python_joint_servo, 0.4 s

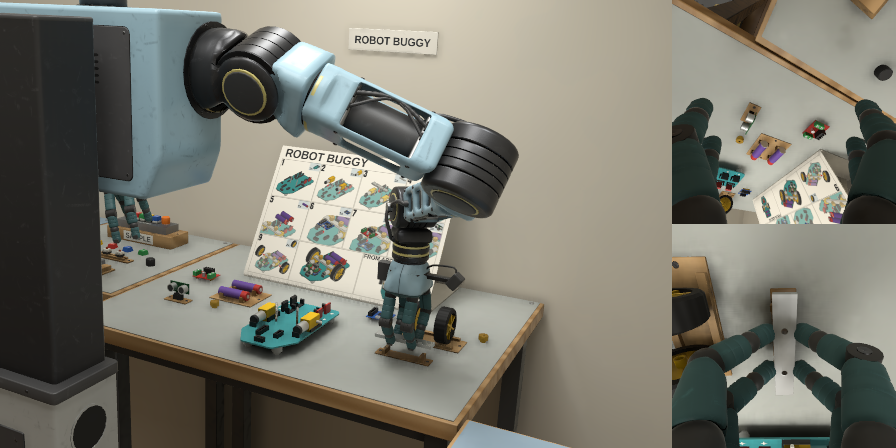R joints 23 71 -53 111 -119 71 38, 369 -334 38, 0 0 -100, -100 1 0, 12, tips 19 -14 130, 19 15 130, -19 14 130, -19 -14 130. L joints 79 79 -103 124 -102 58 76, 390 258 130, 12 -22 -97, 87 49 0, 112, tips 19 66 131, 19 -66 131, -19 -66 131, -19 66 131. Torso joints 781. Base. Camera -739 -737 534, 87 42 -25, 45 -89 4
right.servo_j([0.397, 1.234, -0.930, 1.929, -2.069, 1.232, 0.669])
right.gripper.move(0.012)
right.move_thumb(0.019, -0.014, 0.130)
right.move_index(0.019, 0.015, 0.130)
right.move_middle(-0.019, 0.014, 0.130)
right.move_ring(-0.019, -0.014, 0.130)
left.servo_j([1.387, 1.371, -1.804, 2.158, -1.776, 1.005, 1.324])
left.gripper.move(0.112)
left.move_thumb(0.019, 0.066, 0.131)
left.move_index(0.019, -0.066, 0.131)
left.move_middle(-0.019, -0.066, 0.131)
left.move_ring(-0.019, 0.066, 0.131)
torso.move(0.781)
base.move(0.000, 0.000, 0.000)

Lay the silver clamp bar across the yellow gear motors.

right.servo_j([0.470, 1.152, -0.917, 2.109, -2.102, 1.435, 0.858])
right.gripper.move(0.000)
right.move_thumb(0.019, -0.001, 0.124)
right.move_index(0.019, -0.007, 0.120)
right.move_middle(-0.019, -0.006, 0.120)
right.move_ring(-0.019, 0.008, 0.120)
